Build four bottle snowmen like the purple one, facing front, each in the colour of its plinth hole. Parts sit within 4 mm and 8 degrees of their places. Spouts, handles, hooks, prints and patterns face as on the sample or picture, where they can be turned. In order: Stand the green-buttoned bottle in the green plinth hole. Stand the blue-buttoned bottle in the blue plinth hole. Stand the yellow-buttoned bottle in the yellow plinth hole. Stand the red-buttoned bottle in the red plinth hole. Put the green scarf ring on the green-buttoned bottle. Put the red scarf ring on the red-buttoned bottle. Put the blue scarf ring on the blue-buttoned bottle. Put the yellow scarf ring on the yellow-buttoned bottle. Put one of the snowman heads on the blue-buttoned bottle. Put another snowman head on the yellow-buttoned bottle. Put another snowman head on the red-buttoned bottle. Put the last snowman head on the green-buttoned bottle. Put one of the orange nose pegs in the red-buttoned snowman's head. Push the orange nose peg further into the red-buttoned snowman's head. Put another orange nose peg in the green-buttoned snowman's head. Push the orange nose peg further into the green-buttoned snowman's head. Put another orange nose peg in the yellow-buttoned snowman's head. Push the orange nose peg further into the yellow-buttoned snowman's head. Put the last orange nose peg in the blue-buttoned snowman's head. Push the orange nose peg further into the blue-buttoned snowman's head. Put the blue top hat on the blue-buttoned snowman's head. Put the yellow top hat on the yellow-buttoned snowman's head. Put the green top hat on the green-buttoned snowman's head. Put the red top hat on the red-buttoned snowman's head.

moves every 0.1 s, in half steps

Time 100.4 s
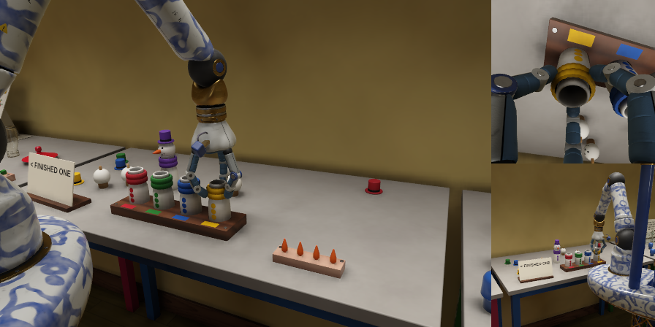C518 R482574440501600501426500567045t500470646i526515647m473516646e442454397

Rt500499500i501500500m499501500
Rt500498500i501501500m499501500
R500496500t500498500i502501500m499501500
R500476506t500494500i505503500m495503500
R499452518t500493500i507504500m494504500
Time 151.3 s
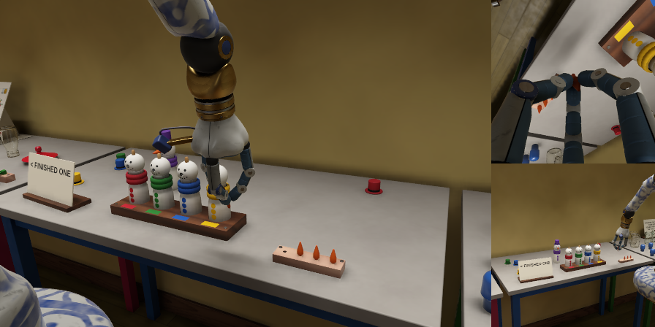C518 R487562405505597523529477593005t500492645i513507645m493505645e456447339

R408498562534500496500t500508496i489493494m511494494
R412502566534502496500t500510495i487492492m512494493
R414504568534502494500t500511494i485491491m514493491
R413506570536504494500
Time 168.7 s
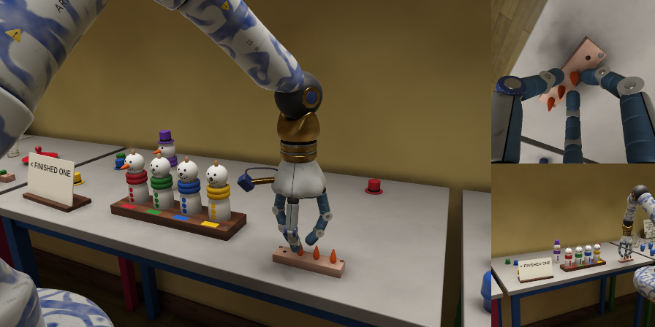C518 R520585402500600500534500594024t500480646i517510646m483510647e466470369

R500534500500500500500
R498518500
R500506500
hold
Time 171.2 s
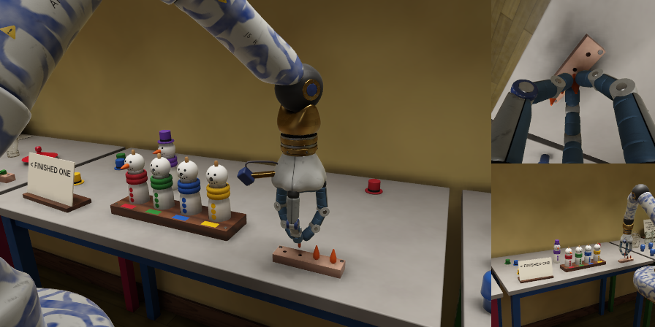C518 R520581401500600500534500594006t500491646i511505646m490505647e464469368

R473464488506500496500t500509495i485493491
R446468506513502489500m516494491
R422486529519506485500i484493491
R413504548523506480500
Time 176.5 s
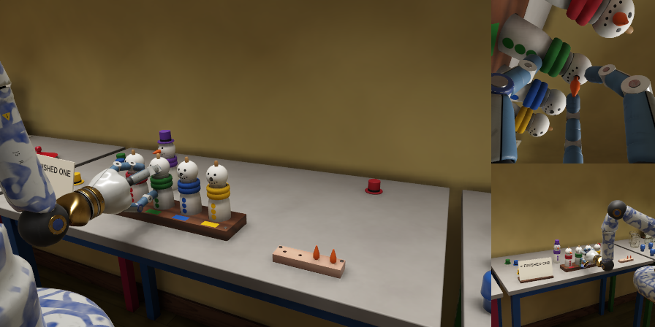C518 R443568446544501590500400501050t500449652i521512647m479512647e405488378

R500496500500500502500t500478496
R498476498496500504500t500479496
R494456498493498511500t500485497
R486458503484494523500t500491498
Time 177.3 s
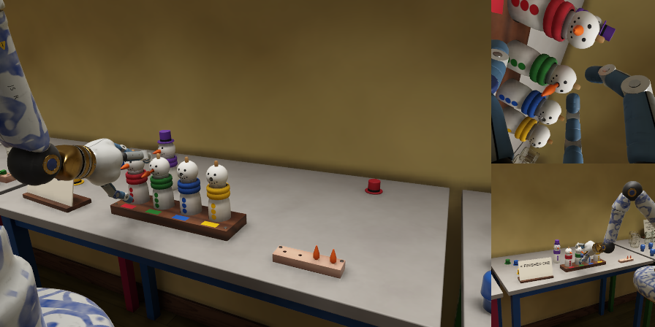C518 R436562448530535589531408526072t500416646i521512647m479512647e418463364

R455508493462482537500t500494498
R457506485458482533500t500496498
R458502479456484527500
R466496474451484523500
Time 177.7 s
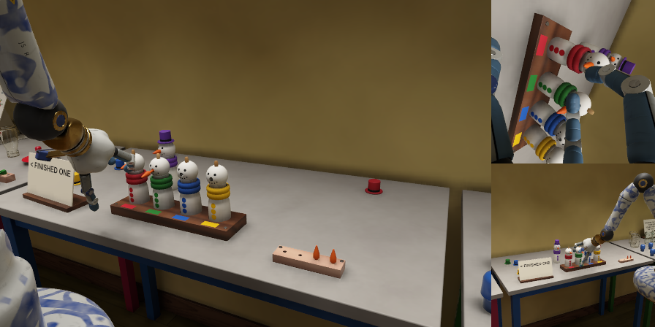C518 R425564444508565576545430555076t500410644i521512647m479512647e427454354

R480492473449484517500
R500484476447488512500
R517476481446492506500
R542470497448496496500
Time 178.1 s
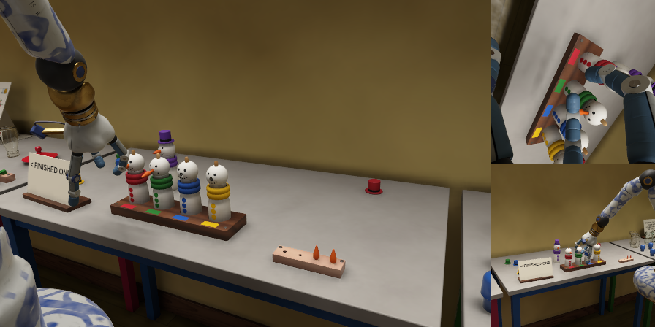C518 R424561438494589545545462581077t500410643i521512647m479512647e426451349

R567468518451502489500
R579474545459506487500
R581486569467506486500
R571506579479506489500
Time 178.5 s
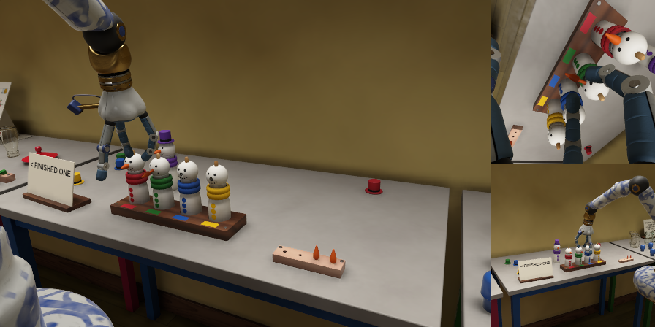C518 R439556445502599516544485588077t500410643i521512647m479512647e424460363

R555520574490504495500
R536524556496502496500
R521524537
R509514519
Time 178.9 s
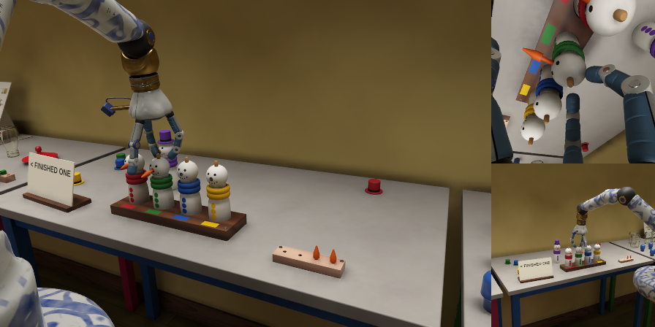C518 R448560457506599510546489588077t500410643i521512647m479512647e427473376

hold
hold
hold
hold
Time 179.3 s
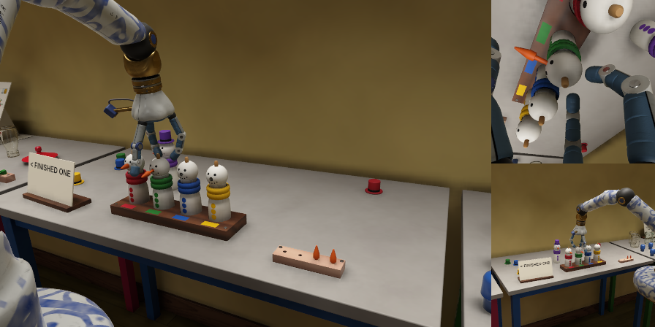C518 R449561458506599510546488588077t500410643i521512647m479512647e428474376

R498514498
R496526498
R494526498
R496520498
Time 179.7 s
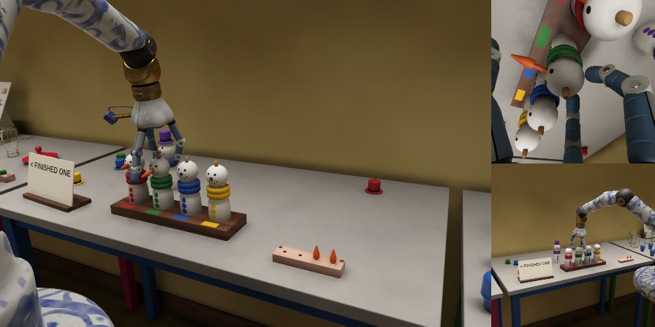C518 R448565458506599510546488588077t500410643i521512647m479512647e427475377

hold
R500504500
hold
hold
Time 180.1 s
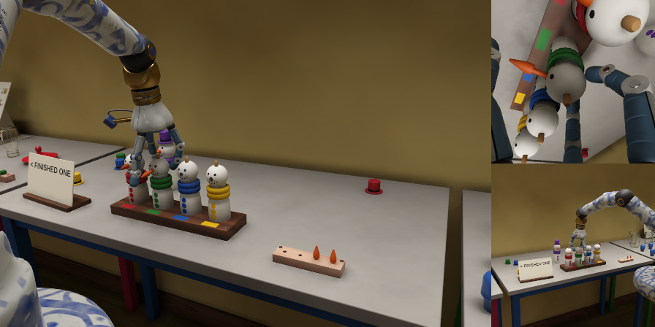C518 R448567458506599510546488588077t500410643i521512647m479512647e427475378

Rt500507502m500501499
Rt500510503
Rt500510503
Rt500511502
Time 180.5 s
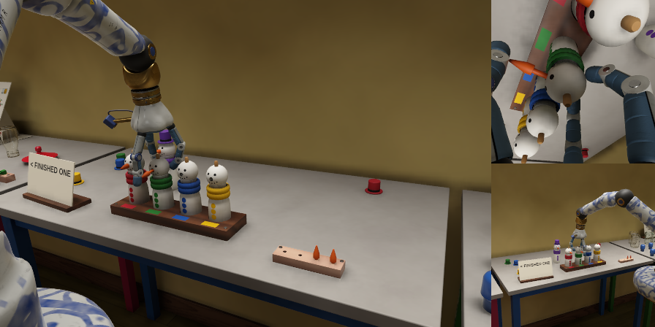C518 R448567458506599510546488588070t500421646i521512647m479513646e427475378

Rt500511501m500499500
Rt500511500
Rt500510499m500499501
Rt500511498m500498501
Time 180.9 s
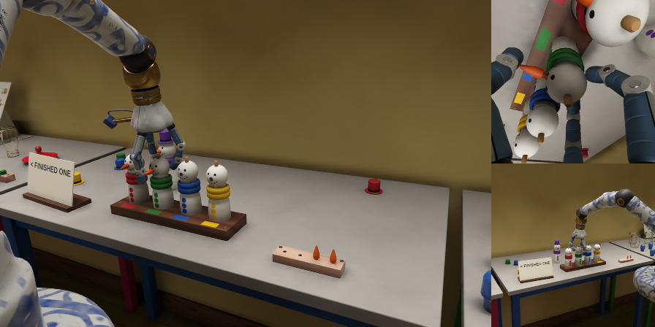C518 R448567458506599510546488588061t500434646i521512647m478513647e427475377

Rt500512498m501498501
Rt500511499
Rt500506501
Rt500501502i499499499m502498498
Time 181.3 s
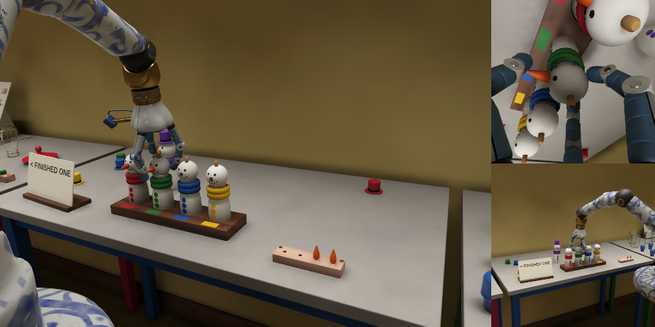C518 R448566458506599510546488588056t500443646i522513647m478513648e427475377

Rt500502503i499498499m502497497
Rt500492501i509505500m492504500
Rt500492500m490505501
Rt500488498i509506500m489506501
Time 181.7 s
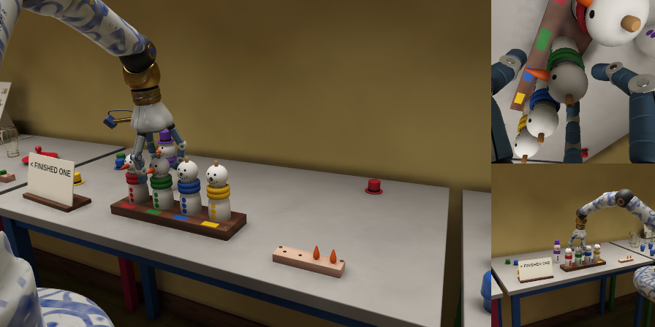C518 R448567458506599510546488588072t500435647i529517647m472516647e427475378

Rt500493500i509506500m490506500
Ri506503500
Rt500498501m497502499
Rt500497501
Rt500496501
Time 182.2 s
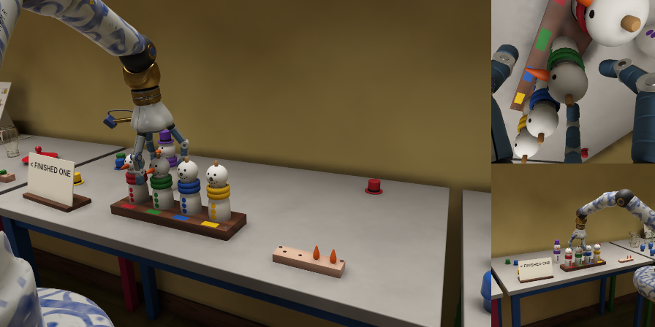C518 R448567458506599510546488588088t500426648i535521647m464520647e427475378

Rt500495500
Rt500493499
Rt500493498
hold
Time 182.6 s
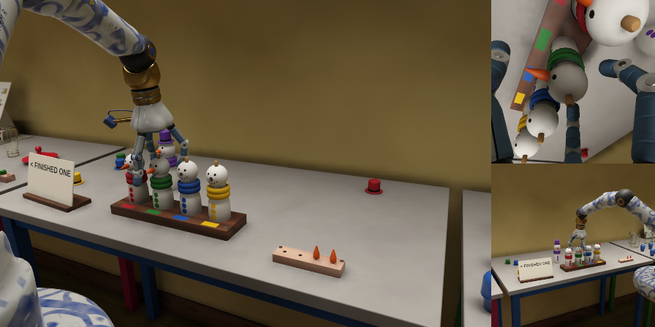C518 R448567458506599510546488588093t500418646i535521647m464520647e427475378

hold
R498494496
R495488492
R497474492
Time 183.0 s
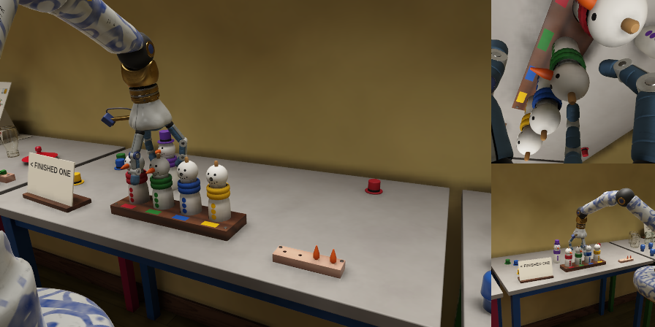C518 R447565457506599510546488588094t500417646i535521647m464520647e427474377

R500464496
R500474498500500502500
hold
R500500500500500500500
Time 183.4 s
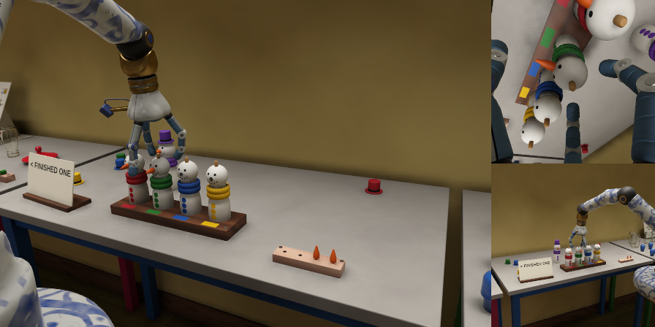C518 R447560457505599511546488588094t500417646i535521647m464520647e427472375

hold
R502496500t500510501i497498500m502499500
R508474495t500520501i492496500m507496500
R517454489t500523500i489494500m510494500
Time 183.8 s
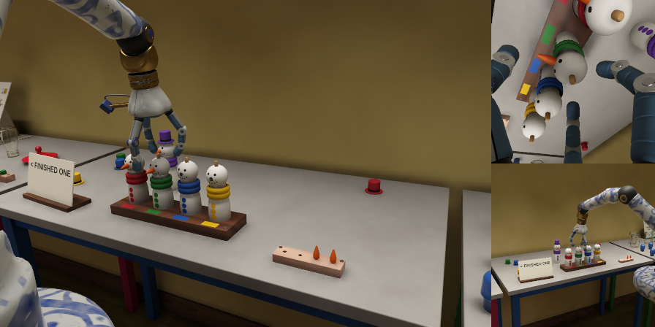C518 R448557456505599511546488588077t500432647i531518647m468518647e427471374

R548454469t500520500i489494500m510494500
R577466453498502502500t500516500i489493500m510494500
R594480442496504502500t500513500i495497500m510495500
R600494439496506502500t500511500i495497500m505498500
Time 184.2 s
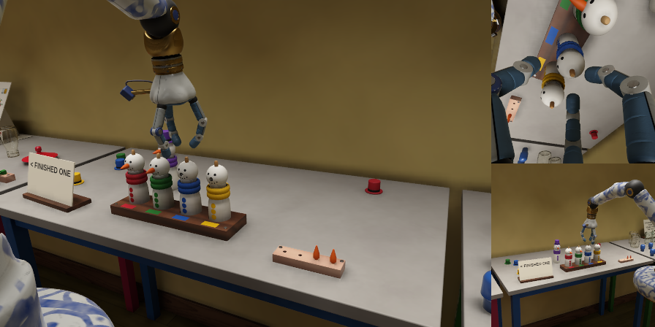C518 R465550445504599510547489587046t500453647i520512647m480512647e434463368

R600504437494506502500t500512500m504498500
R600510437494506502500t500512500
R600514439494506502500t500513500
R600516439494506502500t500513500
